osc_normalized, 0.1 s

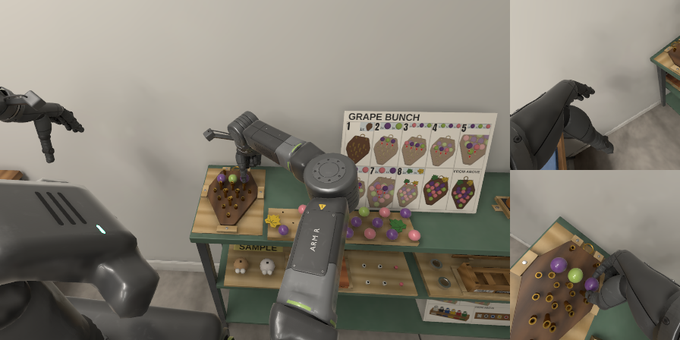R 614 -83 60, -31 -1 -95, 95 5 -31, 13, tips 14 28 124, 15 68 125, 6 44 66, -10 41 59, -22 40 54. L 466 333 290, 0 0 -100, -100 0 0, 96, tips 15 12 123, 21 -106 124, 4 -106 125, -13 -107 122, -28 -104 102. Base. Camera -26 -205 714, 71 10 -70, 11 -99 -2

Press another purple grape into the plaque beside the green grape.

[0.000, 0.000, 0.000, 0.000, 0.000, 0.000, 1.00, 0.003, -0.022, 0.005, 0.000, 0.030, 0.004, 0.000, 0.000, 0.000, 0.000, 0.000, 0.000, 0.000, 0.000, 0.000, 0.000, 0.000, 0.000, 0.000, 0.000, 0.000, -1.00, 0.000, 0.000, 0.000, 0.000, 0.000, 0.000, 0.000, 0.000, 0.000, 0.000, 0.000, 0.000, 0.000, 0.000, 0.000, 0.000, 0.000, 0.000]
